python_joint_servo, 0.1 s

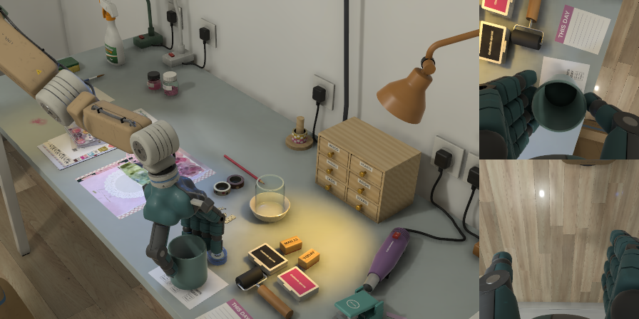R joints 54 15 62 17 -113 -81, 662 -241 917, 0 0 -100, 0 100 0, 156, tips 0 -96 181, 43 93 184, 14 93 184, -14 93 184, -43 93 184. L joints 45 29 53 21 -88 100, 686 436 830, 18 9 -98, 26 -97 -4, 72, tips 0 52 180, 43 -46 184, 14 -46 184, -14 -46 184, -43 -46 184. Torso joints 516. Camera 1581 -111 1765, -66 51 -56, 62 79 -1
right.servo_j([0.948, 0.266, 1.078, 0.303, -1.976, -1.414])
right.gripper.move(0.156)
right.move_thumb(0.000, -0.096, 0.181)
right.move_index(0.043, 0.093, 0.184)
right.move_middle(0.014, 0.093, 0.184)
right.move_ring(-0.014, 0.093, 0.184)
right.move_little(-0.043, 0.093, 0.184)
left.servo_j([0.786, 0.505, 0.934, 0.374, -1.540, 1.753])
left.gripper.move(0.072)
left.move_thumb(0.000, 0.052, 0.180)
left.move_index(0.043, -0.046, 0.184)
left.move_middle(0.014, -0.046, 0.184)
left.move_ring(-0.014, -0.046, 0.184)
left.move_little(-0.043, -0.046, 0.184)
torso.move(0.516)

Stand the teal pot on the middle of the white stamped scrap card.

left.servo_j([0.784, 0.502, 0.925, 0.372, -1.528, 1.751])
left.gripper.move(0.057)
left.move_thumb(0.000, 0.031, 0.177)
left.move_index(0.043, -0.036, 0.182)
left.move_middle(0.014, -0.036, 0.183)
left.move_ring(-0.014, -0.036, 0.183)
left.move_little(-0.043, -0.036, 0.182)
